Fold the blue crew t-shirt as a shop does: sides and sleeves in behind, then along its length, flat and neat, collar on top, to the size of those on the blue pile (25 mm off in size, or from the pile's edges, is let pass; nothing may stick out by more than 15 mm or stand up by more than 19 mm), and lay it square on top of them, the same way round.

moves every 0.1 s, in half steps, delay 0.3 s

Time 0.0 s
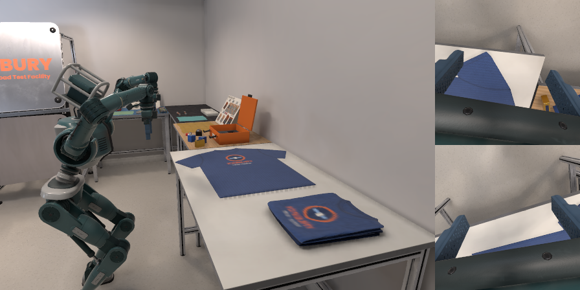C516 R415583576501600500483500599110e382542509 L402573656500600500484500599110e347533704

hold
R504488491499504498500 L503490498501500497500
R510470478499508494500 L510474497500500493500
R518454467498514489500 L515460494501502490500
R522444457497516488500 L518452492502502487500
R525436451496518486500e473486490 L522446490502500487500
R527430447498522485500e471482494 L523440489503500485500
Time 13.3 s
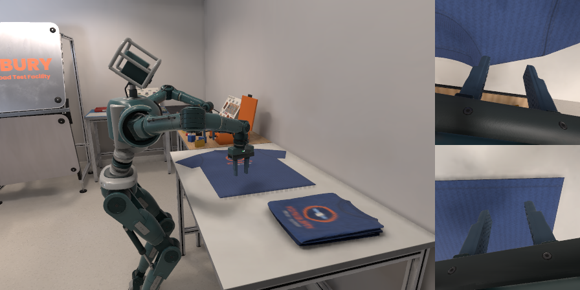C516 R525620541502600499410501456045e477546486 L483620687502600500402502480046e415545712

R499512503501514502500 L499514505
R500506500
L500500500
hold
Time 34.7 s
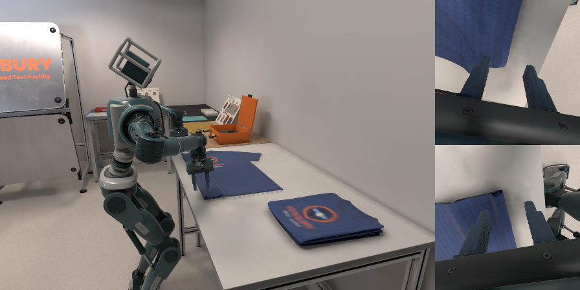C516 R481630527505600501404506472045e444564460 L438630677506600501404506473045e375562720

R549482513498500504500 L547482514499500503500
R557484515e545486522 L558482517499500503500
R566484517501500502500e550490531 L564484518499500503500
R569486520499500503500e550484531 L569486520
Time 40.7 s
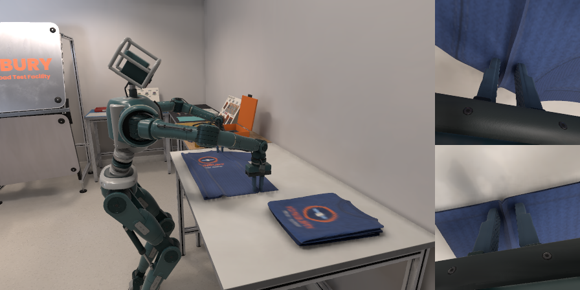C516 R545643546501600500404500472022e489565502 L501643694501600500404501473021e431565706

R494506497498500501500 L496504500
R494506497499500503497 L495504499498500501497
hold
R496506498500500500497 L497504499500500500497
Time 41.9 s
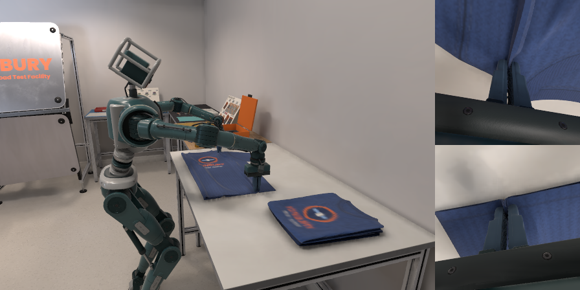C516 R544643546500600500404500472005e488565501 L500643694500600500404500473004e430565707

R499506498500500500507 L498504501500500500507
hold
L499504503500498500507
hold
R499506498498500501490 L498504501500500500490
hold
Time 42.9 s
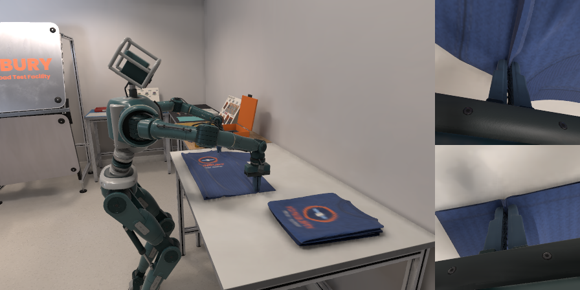C516 R544643546500600500404500472004e488565501 L500643694501600500404501473004e429565707

hold
R496504498 L498502501
R496500498 L497500502
R497494495 L497494502
R496488493 L495486503
R494482494 L494482501
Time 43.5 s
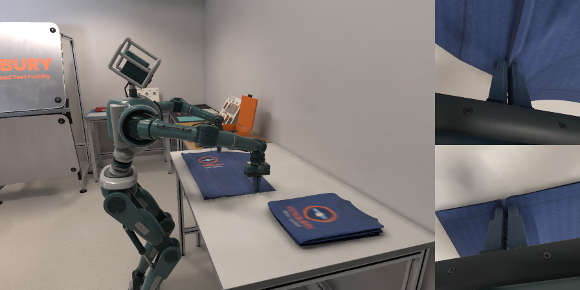C516 R544643546500600500404500472004e488565501 L500643694501600500404501473004e429565707

R493480495 L491480501
R491478496 L491478501
R491478496 L490476499
R486476496e493482488 L486476496
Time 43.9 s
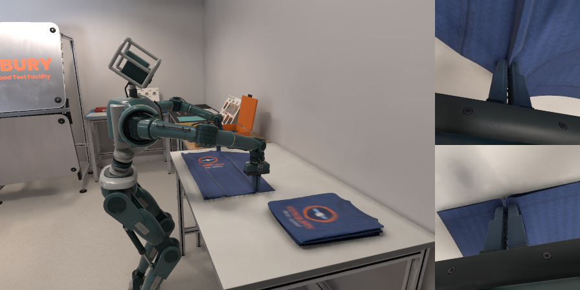C516 R543640545500600500404500472004e487563499 L499640694501600500404501473004e428563708

R483474494 L481474495
R478470494502500499500 L478472494e478478510
R475470493 L476470491
R472468491 L472468491500500500500
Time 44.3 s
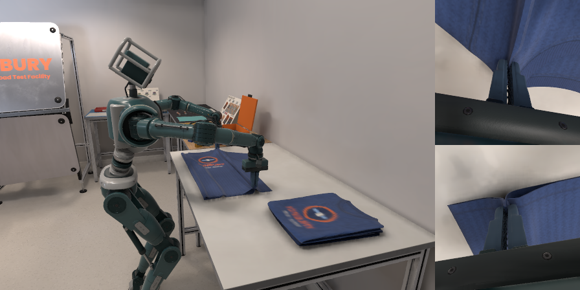C516 R540635544500600500404500472004e485560495 L496635693501600500404501473004e424560710

R470464492499500498500 L470466492
R467464491e479478473 L468464493501498497500
R466466490501500497500 L467464491
R466466490 L466464490
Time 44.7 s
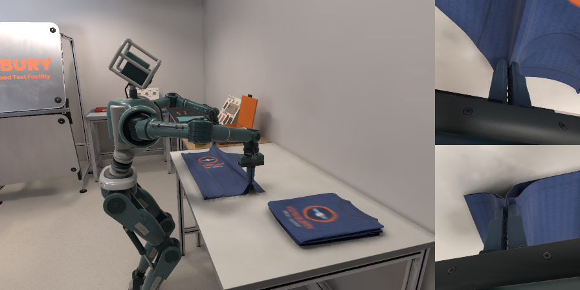C516 R535629542501600500404501472004e482558490 L491629692501600500404501473004e420557712

R466466490 L466466490500500500500
R467464491500500500500 L467464491499500498500
R467464491501500497500 L467466491501500497500
R467466491 L469466490
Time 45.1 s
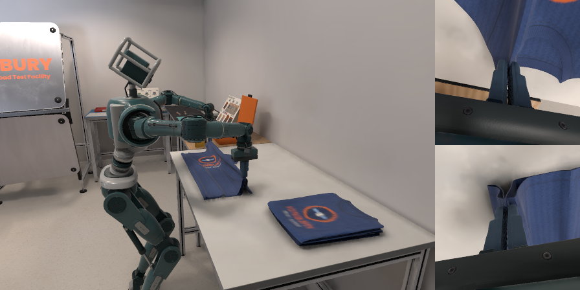C516 R528621540503600501404503472004e477554484 L484621690503600501404503472004e413554715

R469468490 L469468490
R472470491500500500500 L470470492500500500500
R473470493501500497500 L472470491499500498500
R473472493 L472470491
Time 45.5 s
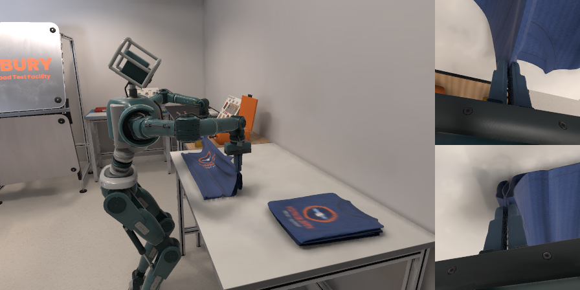C516 R521613538504600501404505472004e472553478 L477613688505600501404505473004e406552717

R472472491 L473470493501500497500
R472472491499500498500 L473472493
R473472493501500497500 L473472493
R473472493 L472472491502500499500
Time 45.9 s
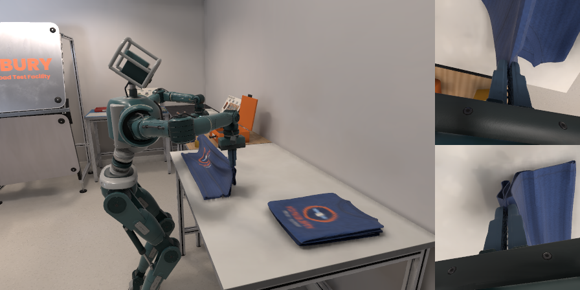C516 R515607537506600502404506472004e467552474 L470607686506600501404506472004e400551718

R472472491499500498500 L472472491501500497500
R473472493501500497500 L472472491
R473472493 L473472493
R472474491 L473472493501500497500
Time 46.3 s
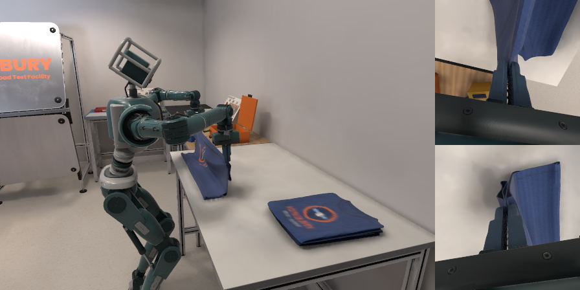C516 R508601535507600502404507473004e463552471 L464601684507600502404508473004e394551719

R472474491499500498500 L473474493
R473472493500500496500 L473474493
R473474493 L473474490501500497500
R473474490 L472474491
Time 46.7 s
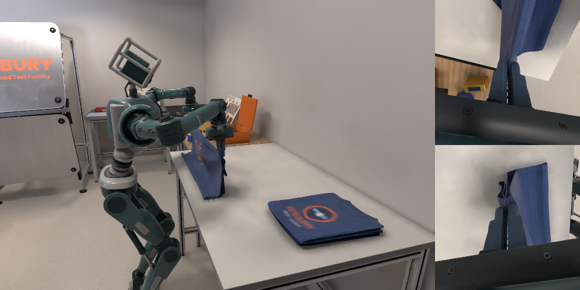C516 R502595533508600503404509473004e459553468 L458595683509600502404509473004e389551719

R473474490501500497500 L473474493
R473476493 L473474493500500500500
R473476493501500497500 L472474491501500497500
R472476491 L472474491
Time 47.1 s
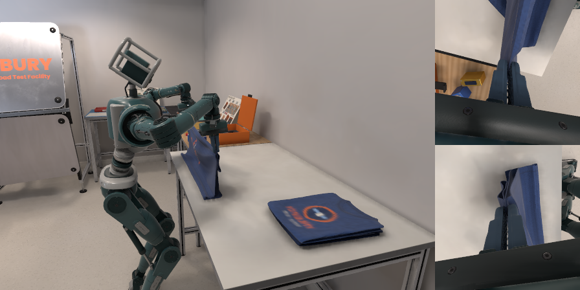C516 R496589531510599503404511473004e455553466 L452589681511599503404512473004e385551720

R472474491501500497500 L472474491501500497500
R473476493 L473476493
R473476493501500497500 L473476493501500497500
R480484493 L480482493
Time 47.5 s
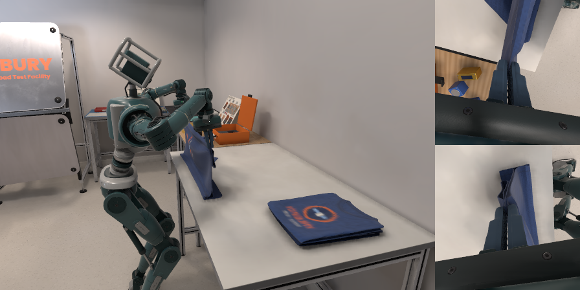C516 R490583529512599503405513473004e452554464 L446583679513599503404513473004e381551720

R491492496
L498500501
hold
hold
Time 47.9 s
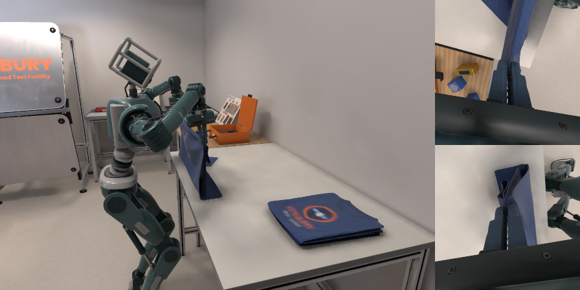C516 R484579528514599504405515473004e449555462 L440578677515599504405515473004e378552719

hold
hold
hold
hold
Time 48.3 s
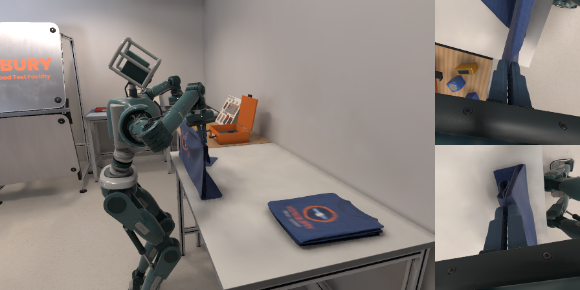C516 R484578528514599504405515473004e449555462 L440578678514599504405515473004e378552719

hold
hold
hold
hold
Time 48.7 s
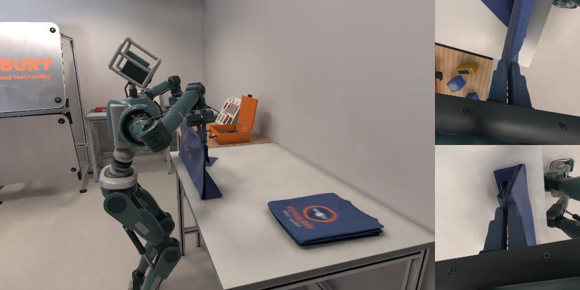C516 R484579528514599504405515473004e449555462 L440579677514599504405515473004e378552719

hold
hold
hold
hold
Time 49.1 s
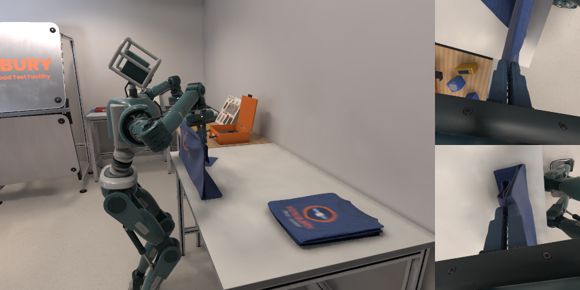C516 R484579528514599504405515473004e449555462 L440579677514599504405515473004e378552719

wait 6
R502506499499500503500 L500504500499498503500
R502510499497500506500 L503510501499498505500
R504512500498500508500 L504514502498500508500
R504514500498500508500 L505514504498500508500
R504516500497500506500 L506514503498500508500
R507514500497500506500 L508514502499500505500
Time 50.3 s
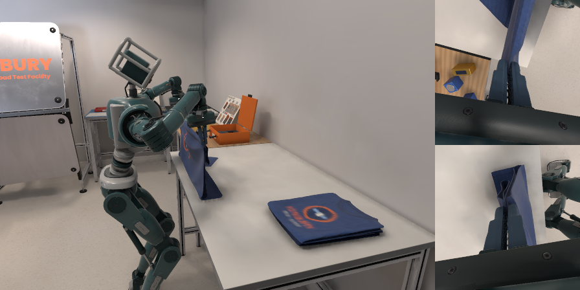C516 R485580528510599503404510473004e450554463 L441580678510599503404511473004e379552719

R511514503 L511514503499500505500
R512514505499500503500 L514516504
R516516504498500504500 L517516506499500503500
R522516506499500505500e512488509 L523516508499500503500e513490499
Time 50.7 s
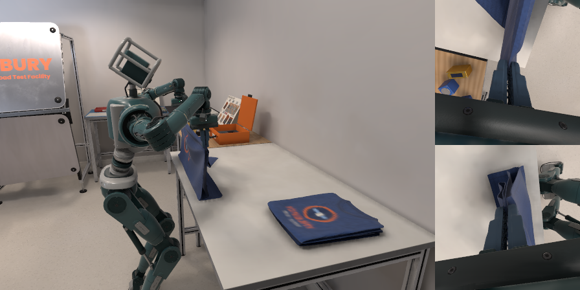C516 R486583528505600501404505472004e451554464 L442583678506600501404506473004e381552720

R527516507 L526516508500500504500
R529516506499500503500 L527516507499500503500
R527518507 L527518507499500503500
R528518509499500503500 L527520510499500503500
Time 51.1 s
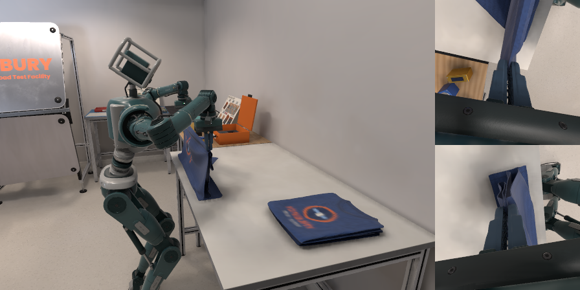C516 R491587529502600500404502472004e455552465 L447587680502600501404502473004e385550719

R527520507499500503500 L527520510499500503500
R527522507499500503500 L528522509499500503500
R527522507499500503500 L527522507500500504500
R527522507498500504500 L527524507500500504500
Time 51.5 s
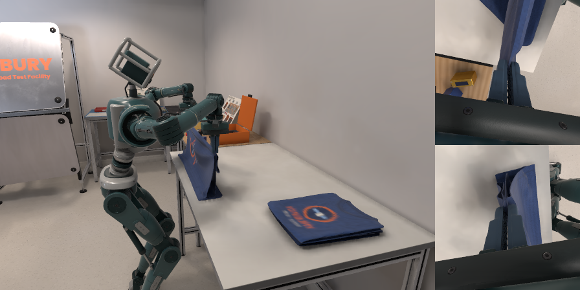C516 R496591531500600500404500472004e458551468 L452591681500600500404500473004e388550719

R527524507498500504500 L528526509499500503500
R530526508499500503500 L529526511499500503500
R530526508499500503500 L530526508499500503500
R530526508499500505500 L530526508500498504500
